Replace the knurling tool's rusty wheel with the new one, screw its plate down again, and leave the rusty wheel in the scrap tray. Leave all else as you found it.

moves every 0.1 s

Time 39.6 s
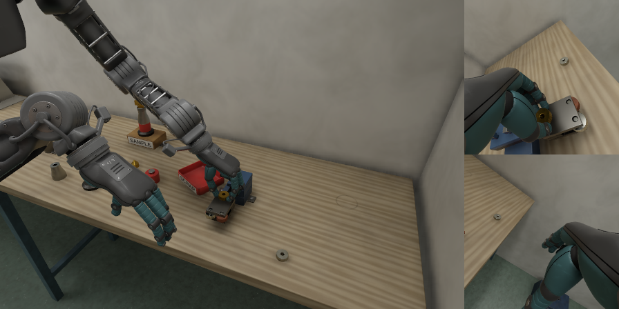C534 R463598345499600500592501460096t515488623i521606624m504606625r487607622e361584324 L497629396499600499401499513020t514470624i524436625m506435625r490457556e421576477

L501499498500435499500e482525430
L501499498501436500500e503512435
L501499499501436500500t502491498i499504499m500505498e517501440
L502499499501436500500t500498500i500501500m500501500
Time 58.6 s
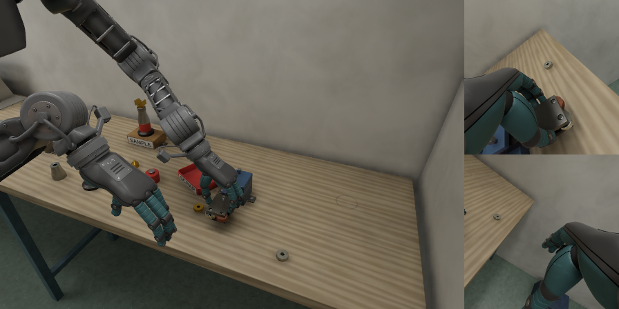C534 R463598344500600500592501460096t515488623i521606624m504606625r487607622e361584324 L495632391500600500408500539046t515483624i524421625m506421625r490458556e431569481

L500493499
L500487500
L500480500
L500477500t502479496
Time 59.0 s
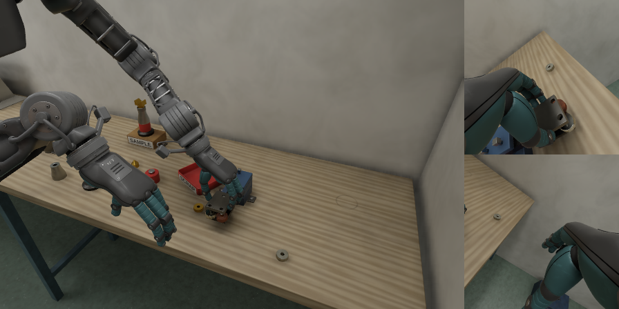C534 R463598344499600500592501460096t515488623i521606624m504606625r487607622e361584324 L495628391500600500408500539046t515483624i524422625m506421625r490457556e431568482

L502479499500502500500
L506484498500506500500
L513491496501511500500t501480496i499511498m500511497
L519498492500515500500m500510497
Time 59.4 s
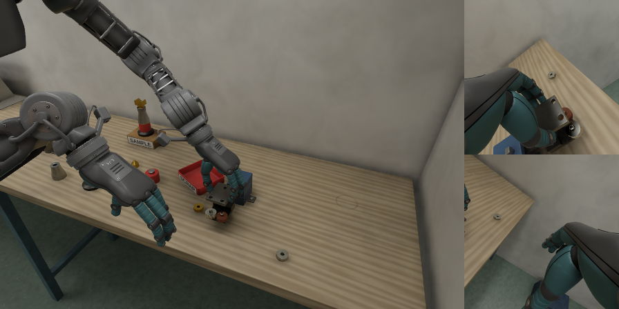C534 R463598345499600500592501460096t515488623i521606624m504606625r487607622e361584324 L497622390500600500411500546046t515484624i524422625m506422625r490457556e435566483

L526506489500521500500t501481497i499510499
L531512488500525500500
L533518488500529500500
L531524488499530500500
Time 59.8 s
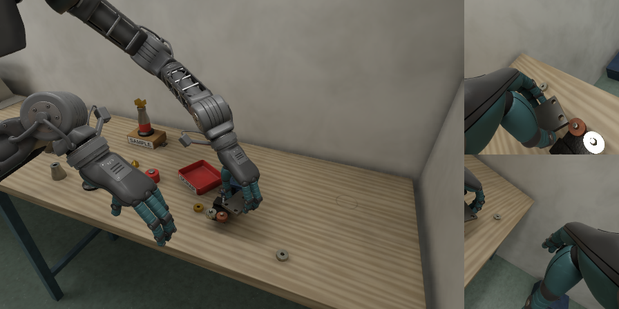C534 R463598344500600500592501460096t515488623i521606624m504606625r487607622e361584324 L508627385499600501432499573047t515484625i524422625m507423625r490457556e444561478

L524528491499528499500
L517529494500525499500
L509528497500519499500
L505525498500513499500
